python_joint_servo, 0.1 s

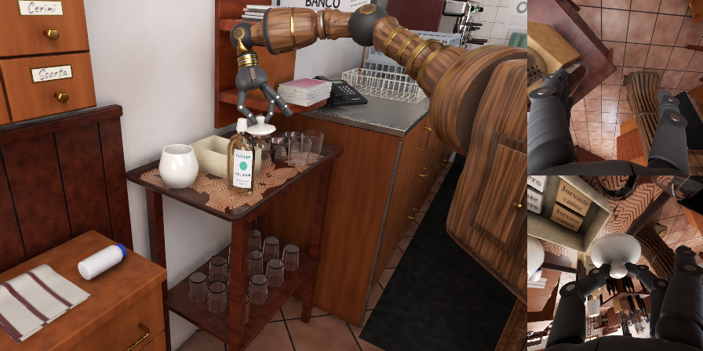R joints -26 112 59 -43 97 -25, 402 -668 292, -15 39 -91, -98 5 18, 16, tips 0 -14 144, 23 88 140, 0 20 146, -23 88 140. L joints -13 140 122 -51 54 -65, 434 370 295, 0 0 -100, 0 -100 0, 126, tips 0 76 145, 23 -74 147, 0 -74 147, -23 -74 147. Torso joints 719. Camera 629 377 603, -21 -88 -42, -98 21 6
right.servo_j([-0.454, 1.952, 1.031, -0.753, 1.701, -0.437])
right.gripper.move(0.016)
right.move_thumb(0.000, -0.014, 0.144)
right.move_index(0.023, 0.088, 0.140)
right.move_middle(0.000, 0.020, 0.146)
right.move_ring(-0.023, 0.088, 0.140)
left.servo_j([-0.227, 2.436, 2.124, -0.888, 0.951, -1.141])
left.gripper.move(0.126)
left.move_thumb(0.000, 0.076, 0.145)
left.move_index(0.023, -0.074, 0.147)
left.move_middle(0.000, -0.074, 0.147)
left.move_ring(-0.023, -0.074, 0.147)
torso.move(0.719)

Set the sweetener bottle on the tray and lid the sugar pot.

right.servo_j([-0.541, 2.013, 0.914, -0.618, 1.652, -0.294])
right.gripper.move(0.001)
right.move_thumb(0.000, 0.014, 0.127)
right.move_index(0.023, 0.085, 0.142)
right.move_middle(0.000, -0.025, 0.119)
right.move_ring(-0.023, 0.085, 0.142)
left.servo_j([-0.225, 2.435, 2.126, -0.889, 0.951, -1.140])
